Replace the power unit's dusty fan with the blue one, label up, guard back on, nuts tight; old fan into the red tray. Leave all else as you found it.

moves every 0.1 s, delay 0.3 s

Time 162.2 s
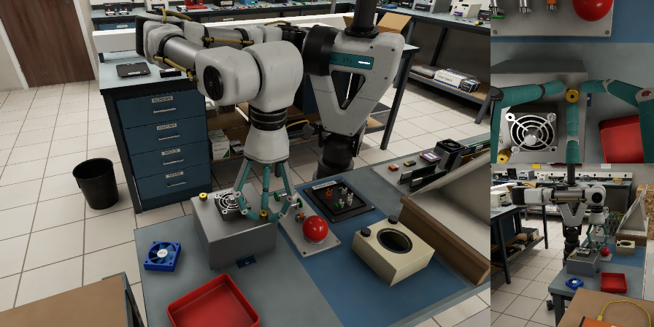C534 R510606365500600500487500401025t500481700i516510700m484510700e453535433

R501484501
R499477502
R491476504
R479479510
R470486514
R464492516
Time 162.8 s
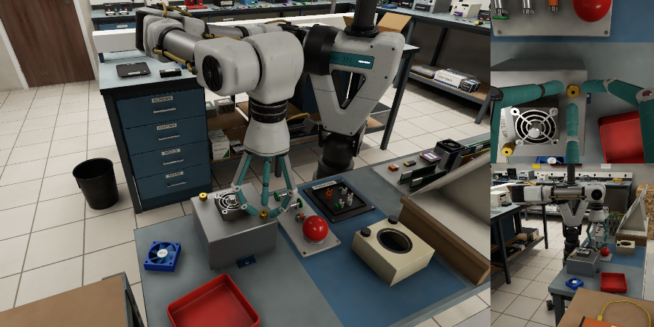C534 R509601365500600500487500401026t500481700i517510700m483510700e454532434

R468499515
R477506511
R488511506t500505500i496497499m504497500
R496512503t500504499i494496498m505497499
R500510501t500501500i498498500m501499500e499503501
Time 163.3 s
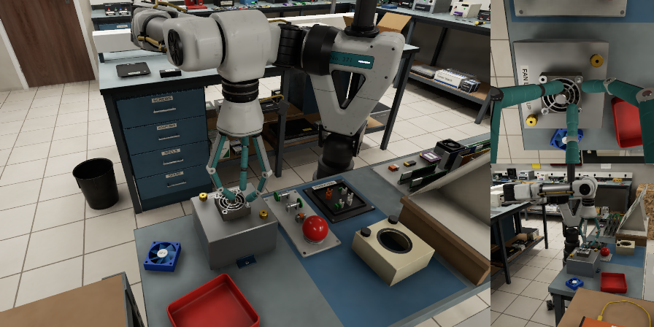C534 R497596370500600500487500401026t500481700i517510700m483510700e448531443

Rt500502500i499499500m502499500
Rt500506499i494497498m507496498
Rt500501500i498499500m502499500
Rt500504499i494496498m506497498
Rt500507498i490494497m509495497
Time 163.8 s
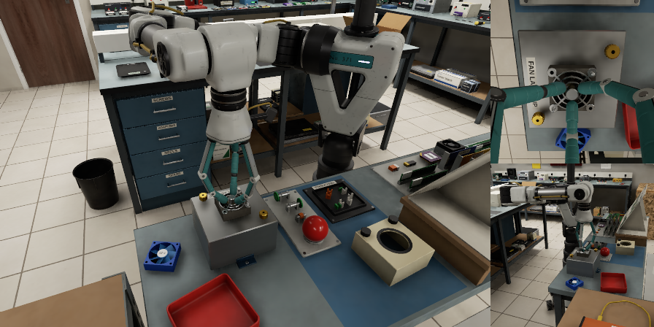C534 R493600371500600500487500401018t500485699i513507699m487508699e446533446

hold
Ri491495497
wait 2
R501494500
R501489500
R502482500497500501500
R505477499492500502500
R511473492485500504500
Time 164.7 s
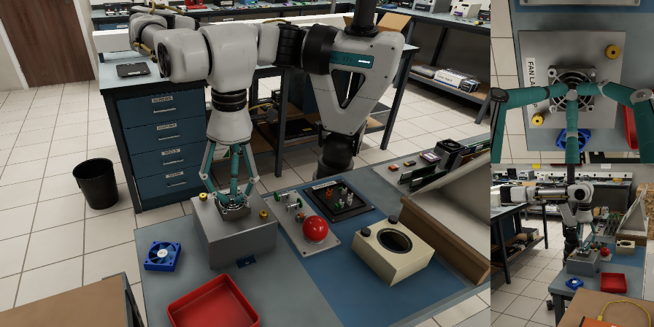C534 R493600371500600500487500401012t500488699i510506699m489506699e446533446

R519472482479500505500
R528480470476500505500
R535491461476500505500e507492489
R537506456480500504500
R537518456485500503500
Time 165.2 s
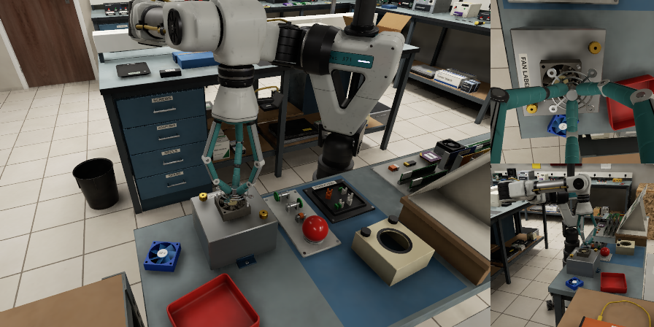C534 R496591368496599485487485402012t500488699i510506699m489506699e446529449

R532531459494499501500
R526541464503500499500
R519550471513500497500
R513555477520500496500
R509554484524500495500
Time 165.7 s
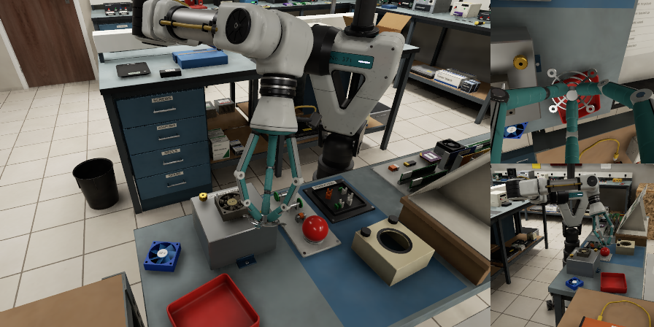C534 R510594348492591460489459409012t500488699i510506699m489506699e452528438

R505551489524500495500
R503541494520500495500
R501531497514500497500m508494497
R501520499507500498500
R501512500
